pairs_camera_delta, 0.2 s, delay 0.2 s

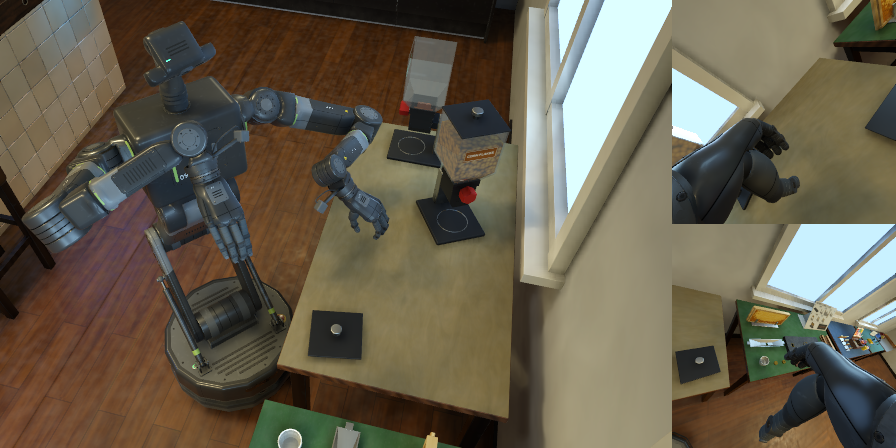R -218 21 1167, -3 66 75, 57 63 -53, 96, tips 15 -12 123, 21 106 124, 4 106 125, -13 107 122, -28 104 102. L 87 22 1555, 8 62 78, -91 -27 31, 42, tips 15 -18 125, 21 -75 125, 4 -75 125, -12 -76 122, -27 -78 110. Base. Camera 2193, 2 -66 -75

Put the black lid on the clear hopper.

R: position x=+0 y=+0 z=+0 thumb thumb_x=+0 thumb_y=+0 thumb_z=+0 | L: position x=-38 y=+97 z=-21 rotation rx=-0.6 ry=+8.7 rz=+13.4 grip=+1 thumb thumb_x=+0 thumb_y=+0 thumb_z=+0 index index_x=+0 index_y=+0 index_z=+0 middle middle_x=+0 middle_y=+0 middle_z=+0 little little_x=+0 little_y=+0 little_z=+0 | base forward=+0 left=+0 turn_left=+0.0
